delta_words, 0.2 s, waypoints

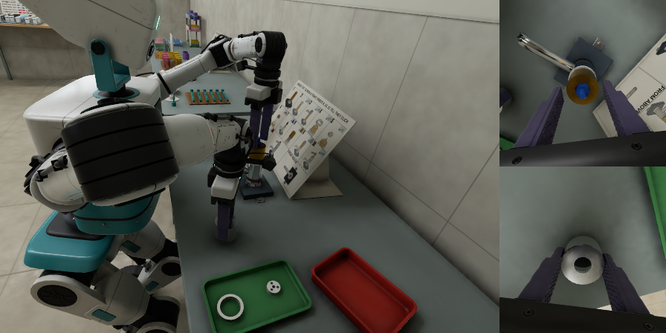R -15 491 493, 0 100 0, -15 0 -99, 55. L 59 355 715, 0 100 0, 49 0 87, 59. Base. Camera 530, 5 53 85, 100 -9 0

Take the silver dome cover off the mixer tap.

R down 9 near 1 close 10 L left 1 down 26 tipaway 0 B500500500
